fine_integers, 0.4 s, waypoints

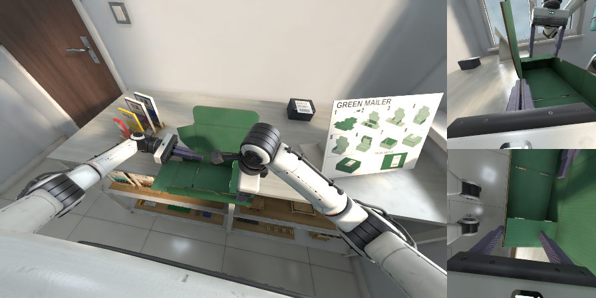R 399 0 859, 20 7 -98, 98 2 20, 100. L 501 180 832, 3 -98 -17, -100 -3 0, 2. Base. Head 11 49. Camera 146 15 1315, 64 13 -75, 19 -98 0
39882,48,85872,21180,21660,2885,9966,50055,18044,83228,13629,-13185,11397,242,0,0,0,1931,8545

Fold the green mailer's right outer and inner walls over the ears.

39786,538,82872,20999,22543,363,9914,49989,17967,83030,13571,-13199,11356,40,-57,-1,1,1984,8504
